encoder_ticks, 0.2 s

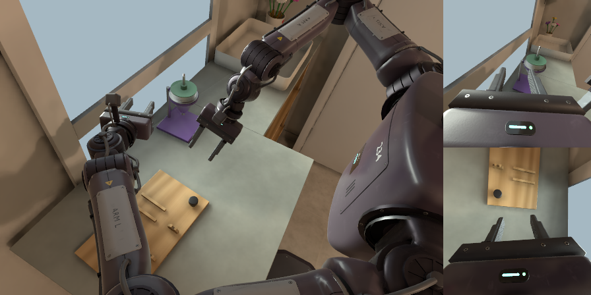R joints 106 41 -115 116 -43 -2 -113, 479 -32 149, 24 44 -87, 96 4 29, 54. L joints 84 38 -103 80 1 26 -99, 661 -13 235, 35 -91 -24, -93 -36 1, 46. Torso joints 783. Base. Camera 269 407 757, 21 -60 -77, -88 -46 12
3254,2515,744,3367,1559,2024,767,54,3005,2481,876,2956,2059,2339,927,46,783,0,0,2048

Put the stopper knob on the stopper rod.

3263,2410,752,3316,1498,2068,771,54,3006,2482,876,2959,2058,2338,927,46,783,0,0,2048
